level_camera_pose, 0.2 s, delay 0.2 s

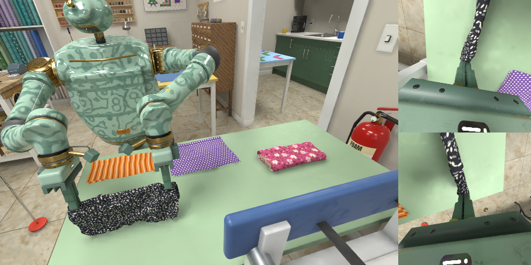R -348 406 346, 5 98 -20, 23 -21 -95, 2. L -111 407 406, 5 98 -20, -25 21 95, 2. Base. Camera 1338, -3 51 86, 100 5 0
R413602336505598480523479405002 L472602351505598480475521595002 B500500500

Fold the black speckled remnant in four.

R412609343506597475523474406000 L470610358507596474476527593000
